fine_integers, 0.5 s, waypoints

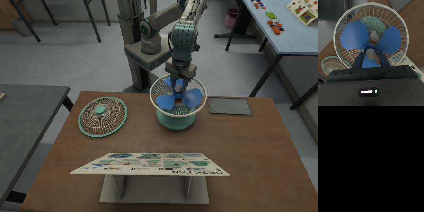R 581 -284 960, 0 -1 -100, 98 17 -1, 43. Base. Camera 874 -643 1430, -46 39 -79, 68 74 -3
58134,-28423,95958,-20199,-24061,117,4273,0,0,0

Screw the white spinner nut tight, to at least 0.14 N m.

58096,-28386,96097,-4795,-30976,121,4273,5,-1,6
